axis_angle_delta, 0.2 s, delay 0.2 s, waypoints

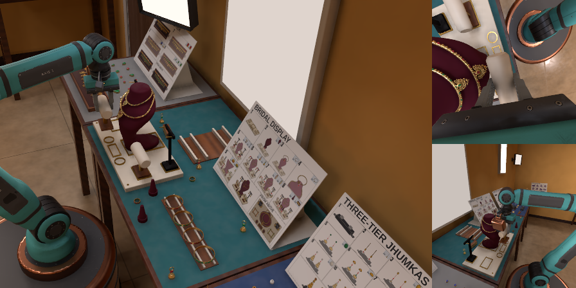R 287 165 203, 1 -1 -100, -96 -26 0, 39. Camera 473 -1267 1125, 12 79 -60, 99 -11 6

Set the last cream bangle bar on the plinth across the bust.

position: -0.4 10.8 -4.2; rotation: 0.70 0.33 0.63 0.7; gripper: 0.1
